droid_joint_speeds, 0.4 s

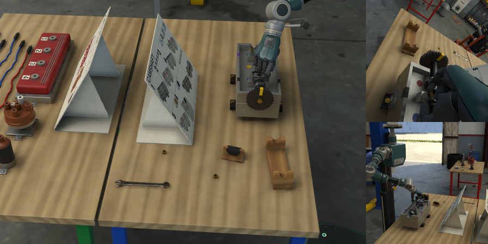R joints 61 55 -88 102 101 -49 -58, 437 -111 145, -1 0 -100, -4 100 0, 12, tips 18 28 106, 18 66 108, 6 43 74, -10 40 66, -21 39 59. Torso joints 861. Base. Camera 31 1519 1308, 32 -70 -64, -91 -41 0

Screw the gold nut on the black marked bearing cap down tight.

[0.01, -0.07, 0.04, -0.14, 0.06, -0.06, -0.08, 0.87, 0.000, 0.000, 0.000, 0.000, 0.000, 0.000, 0.000, 0.000, 0.000, 0.000, 0.000, 0.000, 0.000, 0.000, 0.000, 0.000, 0.000, 0.000, 0.000]
